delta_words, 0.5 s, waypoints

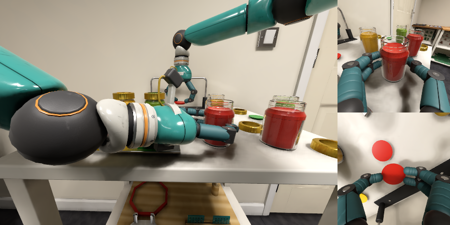R 49 78 481, -1 100 0, -81 -1 58, 40, tips 0 -30 130, 12 27 131, -12 27 131. L 97 80 225, 85 16 50, 50 1 -87, 54, tips 0 36 145, 12 -35 146, -12 -35 146. Base. Camera 926, 0 25 97, 100 0 0

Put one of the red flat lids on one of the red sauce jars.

R right 16 up 51 near 103 ccw 32 close 15t500504498i500497499m500497499 L right 0 close 15t500491499i500508499m500507499 B500500500
